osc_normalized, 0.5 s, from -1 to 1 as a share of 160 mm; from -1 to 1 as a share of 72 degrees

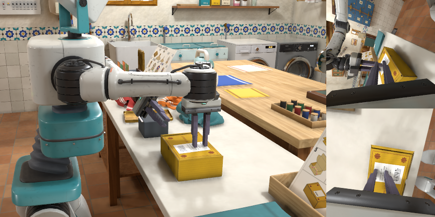R 476 -51 92, 0 0 -100, -100 4 0, 27. L 375 53 147, 25 -91 -32, -46 18 -87, 15. Base. Camera 0 -1149 578, 28 91 -29, 96 -29 1

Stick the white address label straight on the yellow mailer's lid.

[-0.319, 0.017, 0.062, 0.000, 0.000, 0.000, 0.57, 0.012, 0.458, 0.287, 0.003, -0.002, -0.086, -0.44, 0.000, 0.000, 0.000]
